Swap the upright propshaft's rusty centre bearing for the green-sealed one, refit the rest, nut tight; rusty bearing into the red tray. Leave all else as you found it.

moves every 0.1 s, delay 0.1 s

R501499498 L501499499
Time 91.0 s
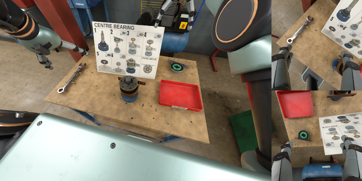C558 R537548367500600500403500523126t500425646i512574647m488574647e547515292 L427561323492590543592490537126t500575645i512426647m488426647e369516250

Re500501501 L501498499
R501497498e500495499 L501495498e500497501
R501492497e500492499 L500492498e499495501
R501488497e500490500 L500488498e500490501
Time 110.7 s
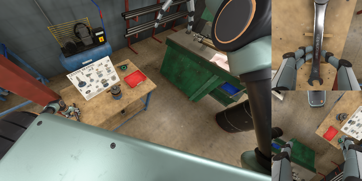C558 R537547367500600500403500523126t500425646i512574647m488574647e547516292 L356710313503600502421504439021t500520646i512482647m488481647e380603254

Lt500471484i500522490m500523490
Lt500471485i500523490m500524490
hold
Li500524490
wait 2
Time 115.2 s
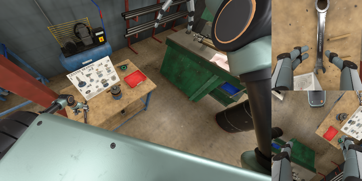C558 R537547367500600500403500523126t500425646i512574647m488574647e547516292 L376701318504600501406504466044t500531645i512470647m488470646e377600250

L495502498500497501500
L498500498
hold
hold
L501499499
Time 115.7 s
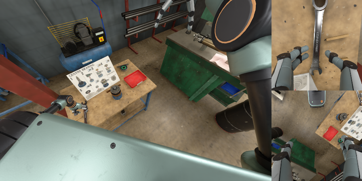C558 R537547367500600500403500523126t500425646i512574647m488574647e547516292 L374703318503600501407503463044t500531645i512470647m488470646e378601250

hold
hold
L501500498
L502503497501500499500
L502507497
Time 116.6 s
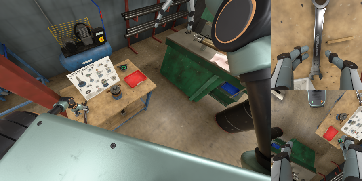C558 R537547367500600500403500523126t500425646i512574647m488574647e547516292 L375708318504600502407504463044t500531645i512470647m488470646e381605250

L501504499
L500501499
hold
hold
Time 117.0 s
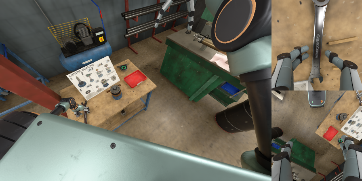C558 R537547367500600500403500523126t500425646i512574647m488574647e547516292 L374710318504600502407504463044t500531645i512470647m488470646e383607251

hold
hold
hold
L501499499
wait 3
L501501498
L501503498
L501504499
L501499499
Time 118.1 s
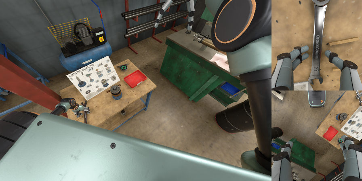C558 R537547367500600500403500523126t500425646i512574647m488574647e547516292 L375711317504600502407504463044t500531645i512470647m488470646e384608251

L501498499
hold
hold
hold
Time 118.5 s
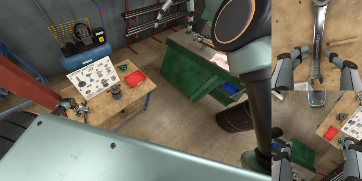C558 R537547367500600500403500523126t500425646i512574647m488574647e547516292 L375711318503600502407504463044t500531645i512470647m488470646e384608251

hold
Lt500497500i500504500m500503500
L500499499t500495500i500505500m500505500
Li500505500
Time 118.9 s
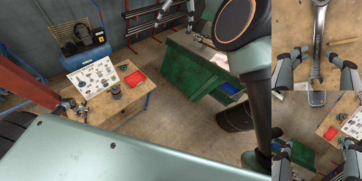C558 R537547367500600500403500523126t500425646i512574647m488574647e547516292 L375711317504600502407504463043t500531645i512471647m488471646e384608251

Lt500496500i500505500m500505500
Lt500496500i500505500m500505500
Lt500496500i500505500m500505500
Lt500496500i500505500m500505500
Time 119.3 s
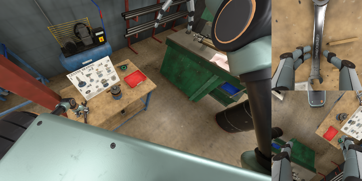C558 R537547367500600500403500523126t500425646i512574647m488574647e547516292 L374711318504600502407504463031t500525645i512477647m488477646e384608251

Lt500496500i500505500m500505500
Lt500496500i500505500m500505500
Lt500496500i500501500m500500501
Lt500496499i500504499m500503499
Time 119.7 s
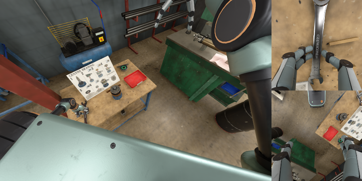C558 R537547367500600500403500523126t500425646i512574647m488574647e547516292 L375711318504600502407504463022t500521645i512482647m488482647e384608251

Lt500485494i500513495m500512495
Lt500474487i500522490m500522490
L501500499t500471485i500524489m500524489
Lt500476488i500521491m500520492
L500501498m500517493
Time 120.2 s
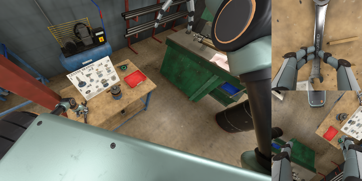C558 R537547367500600500403500523126t500425646i512574647m488574647e547516292 L374711318504600502407504463009t500513642i512487645m488487645e383608252

L500501498499500500500t500480490
Lt500479489i500518492m500518492
Li500519492
Lt500478488i500520491m500519491
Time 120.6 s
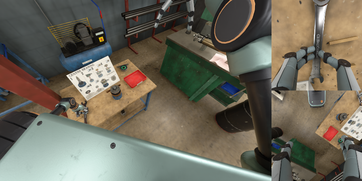C558 R537547367500600500403500523126t500425646i512574647m488574647e546516292 L374711318503600501407504463009t500513643i512488645m488487645e383608252

hold
L500499499500500500500
hold
L500499498
L500496497
L500493498
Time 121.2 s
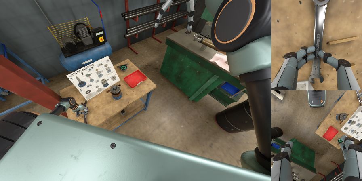C558 R537547367500600500403500523126t500425646i512574647m488574647e547516292 L374711318504600501407504463009t500513643i512488645m488487645e384607252

L501490499
L501488499
L501487499
L501486499
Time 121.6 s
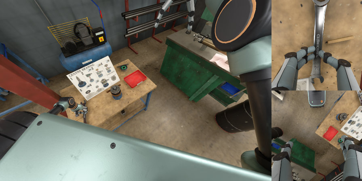C558 R537547366500600500403500523126t500425646i512574647m488574647e547516292 L375707318504600501407504463009t500513643i512488645m488487645e382605250

L501487498
L501489499
L500493499
L501495499
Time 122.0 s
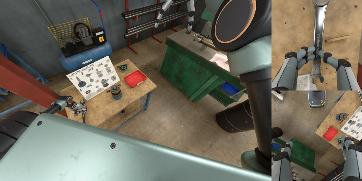C558 R537547367500600500403500523126t500425646i512574647m488574647e547516292 L375703317503600501407504463009t500513643i512488645m488487645e378601250

L501496499
hold
hold
L497498498500498500500
L492498497500496500500
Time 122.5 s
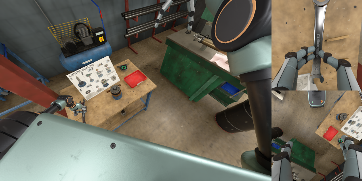C558 R537547367500600500403500523126t500425646i512574647m488574647e547516292 L375703317504600501407504463009t500513643i512488645m488487645e378600250

L485497496501494500500
L480497494501492500500
L474498493500489501500
L472498493500488501500
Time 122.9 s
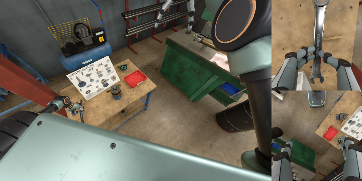C558 R537547367500600500403500523126t500425646i512574647m488574647e547516292 L368702316504600502411504455009t500513643i512488645m488487645e376598250

L476499494500489500500
L481501494500492500500
L489504497501495500500
L495507498
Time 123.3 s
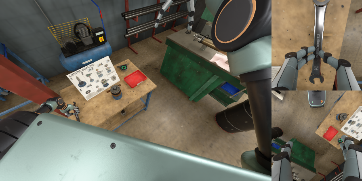C558 R537547367500600500403500523126t500425646i512574647m488574647e547516292 L358703314503600502419504442009t500513643i512488645m488487645e375597251

L499508498500499501500
L501506498
L501504499
L501502499
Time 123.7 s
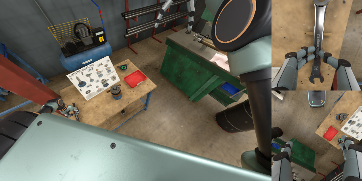C558 R538547367500600500403500523126t500425646i512574647m488574647e547516292 L356707313503600502420504440009t500513643i512488645m488487645e378600252

hold
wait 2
L501498498t500481490i500516492m500515493
Lt500496497i500501497m500501498
L501498499t500515502i500485501m500485501
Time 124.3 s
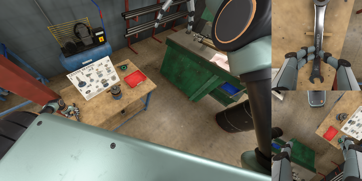C558 R537547367500600500403500523126t500425646i512574647m488574647e547516292 L356708313503600502420503440009t500513643i512488645m488487645e379601253

Lt500522503i500479502m500479502
Lt500522503i500479502m500479502
Lt500512501i500488501m500489501
Lt500504500
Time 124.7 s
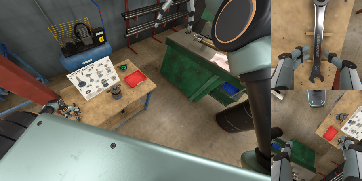C558 R537547367500600500403500523126t500425646i512574647m488574647e547516292 L356708314503600502420503440044t500531645i512471647m488470646e378601253

Li500499500
hold
hold
L500500498
L499502498500499499500
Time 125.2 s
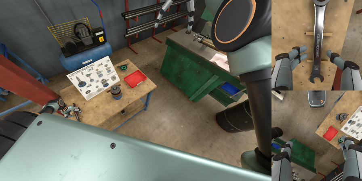C558 R537547367500600500403500523126t500425646i512574647m488574647e547516292 L356708314503600502420503440052t500535645i512466647m488466646e379601253

L499503499500498499500
L500504499
L501505498
L501504499
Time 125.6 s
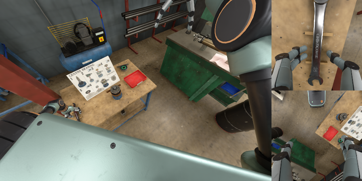C558 R537547367500600500403500523126t500425646i512574647m488574647e547516292 L356711313504600502421504439052t500535645i512466647m488466646e380603254

L501504499
L501498499
hold
hold
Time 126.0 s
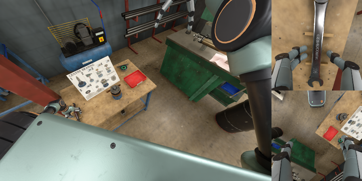C558 R537547367500600500403500523126t500425646i512574647m488574647e547516292 L355711314503600502421504438052t500535645i512466647m488466646e381604255

hold
hold
hold
L502497498500500501500t500498500i500503500m500502500
